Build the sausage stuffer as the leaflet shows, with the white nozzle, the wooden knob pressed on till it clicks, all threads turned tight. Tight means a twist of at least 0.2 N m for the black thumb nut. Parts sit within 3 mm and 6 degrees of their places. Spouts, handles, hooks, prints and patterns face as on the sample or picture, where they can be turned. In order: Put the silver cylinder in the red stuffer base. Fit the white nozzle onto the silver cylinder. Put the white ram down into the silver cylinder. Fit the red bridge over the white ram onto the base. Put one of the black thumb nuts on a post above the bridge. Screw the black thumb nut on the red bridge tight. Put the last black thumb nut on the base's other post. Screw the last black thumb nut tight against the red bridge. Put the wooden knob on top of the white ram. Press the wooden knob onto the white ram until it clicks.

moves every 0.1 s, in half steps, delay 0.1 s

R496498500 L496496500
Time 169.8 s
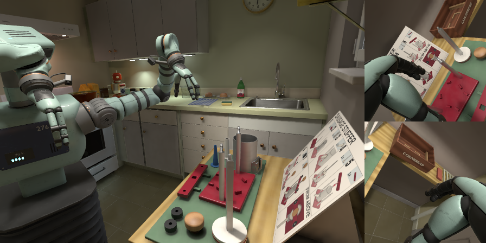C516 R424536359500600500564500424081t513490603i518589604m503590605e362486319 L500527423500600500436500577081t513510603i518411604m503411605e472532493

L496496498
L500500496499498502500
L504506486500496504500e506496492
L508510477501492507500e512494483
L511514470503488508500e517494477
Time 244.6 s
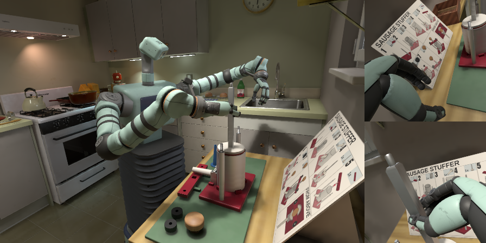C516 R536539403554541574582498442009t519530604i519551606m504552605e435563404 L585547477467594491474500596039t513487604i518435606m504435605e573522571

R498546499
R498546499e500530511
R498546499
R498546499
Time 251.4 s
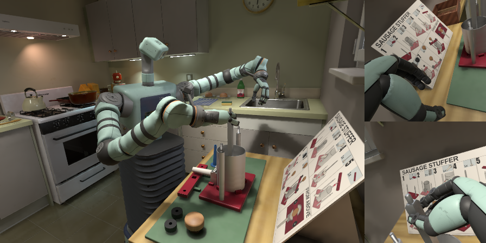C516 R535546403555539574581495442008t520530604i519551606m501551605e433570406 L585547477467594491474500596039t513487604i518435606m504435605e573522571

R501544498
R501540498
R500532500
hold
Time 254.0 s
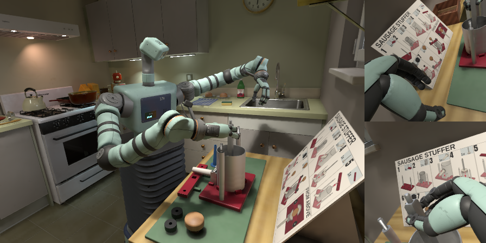C516 R535555402554540574581497442013t522528604i519553606m501553605e432574408 L585547477467594491474500596039t513487604i518435606m504435605e573522571

Rt498494500i500505500m500506500
Rt494488500i499509500m501510500
Rt493490500i499507499m502507500
Rt494494500
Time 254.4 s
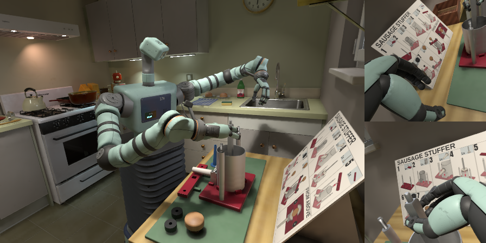C516 R535556402554540574582497442027t519520604i519559606m501560605e432574408 L585547477467594491474500596039t513487604i518435606m504435605e573522571

Rt496498500i499501500
Rm501500500
hold
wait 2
R492492494t499501500
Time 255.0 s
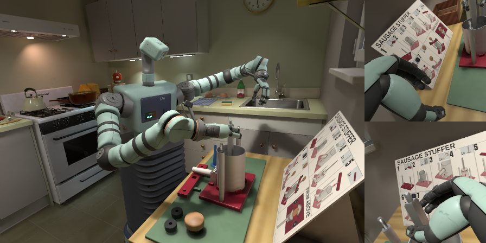C516 R535556402554540574581497442033t513516604i518562606m503562605e432574408 L585547477467594491474500596039t513487604i518435606m504435605e573522571

R485486485
R473478472499500502500
R462474468496498505500t500497500i500503500m500503500
R454492486483496512500t500491500i500508500m500509500
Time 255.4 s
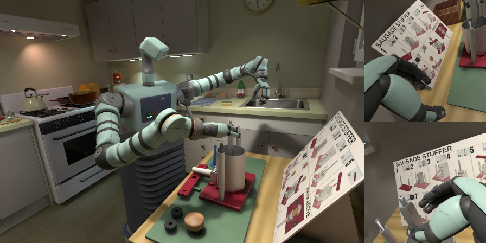C516 R532553399554541574582498442032t513517604i518562606m503562605e430572406 L585547477467594491474500596039t513487604i518435606m504435605e573522571

R448516514469494521500i500508500
R445536534462492527500
R446550542459490528500e459496493
R448562542459488528500e463502499
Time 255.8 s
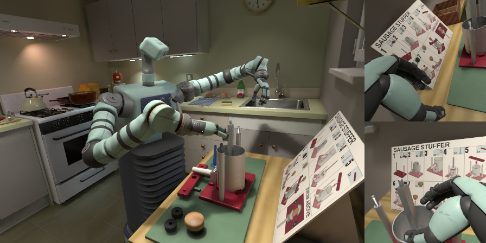C516 R520559401542565563584498447048t513509604i518569606m503570605e419568402 L585547477467594491474500596039t513487604i518435606m504435605e573522571

R451570541459490528500e464504501
R453576540461490524500e466510502
R457580538464490521500e471518507
R467574529472492518500e478522510
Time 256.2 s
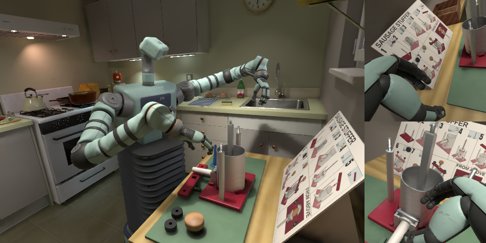C516 R509576409523588541588499453049t513508604i518570606m503570605e410571403 L585547477467594491474500596039t513487604i518435606m504435605e573522571

R474564523479494512500
R482546516485496509500
R490526508491498505500
R494510504
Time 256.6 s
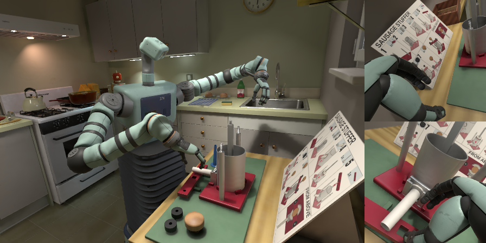C516 R504589413514595528590499457049t513508604i518570606m503570605e407574405 L585547477467594491474500596039t513487604i518435606m504435605e573522571

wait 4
R499498502
hold
hold
hold
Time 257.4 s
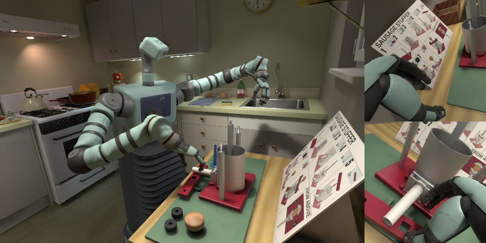C516 R504590413514595528590500457049t513508604i518570606m503570605e407575405 L585547477467594491474500596039t513487604i518435606m504435605e573522571

R498504499
R498514499
R497528501
R497540501
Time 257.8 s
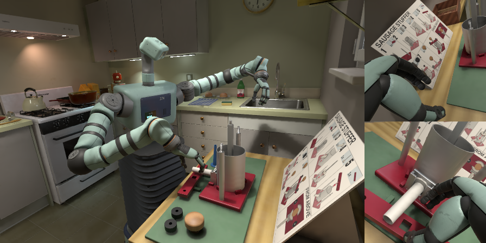C516 R504594413514595528590500457049t513508604i518570606m503570605e407577406 L585547477467594491474500596039t513487604i518435606m504435605e573522571

R497542501
R497538501
R497528501
R497518503
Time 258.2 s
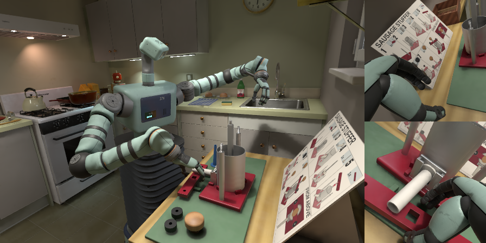C516 R504602413514595528590500457049t513508604i518570606m503570605e405582409 L585547477467594491474500596039t513487604i518435606m504435605e573522571

hold
R499500502
Rt500504500i500498500m500497500
Rt500506500i500496500m500495500
Ri500496500
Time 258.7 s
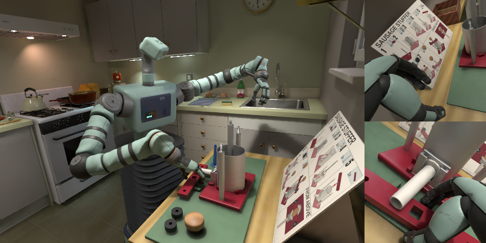C516 R504604413514595528590500457049t513509604i518570606m503570605e405582410 L585547477467594491474500596039t513487604i518435606m504435605e573522571

Rt500505500i500495500m500495500
Rt500504500i500495500m500495500
Rt500504500i500494500m500495500
Rt500504500i500494500m500495500
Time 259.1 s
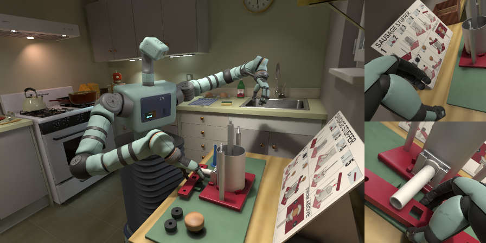C516 R504604413514595528590500457035t513515604i518563606m503563605e405582410 L585547477467594491474500596039t513487604i518435606m504435605e573522571

Rt500503500i500497500m500499500
Rt501513498i500491498m500497499
Rt502523494i500486496m500494498
Rt502526492i499484495m500492497
Rt502527492i499482495m500490498
Rt502526492m501490497
hold
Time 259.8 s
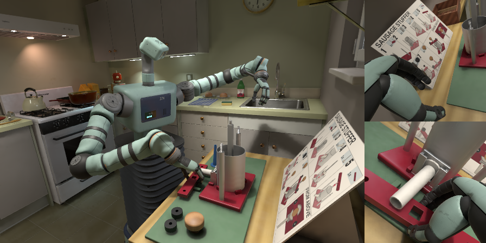C516 R504604413514595528590500457031t513517604i517560605m503561605e405582410 L585547477467594491474500596039t513487604i518435606m504435605e573522571

hold
R489496504503500499500
R481496509505500498500
R467496516e473506507
R458490521503500499500e464504508
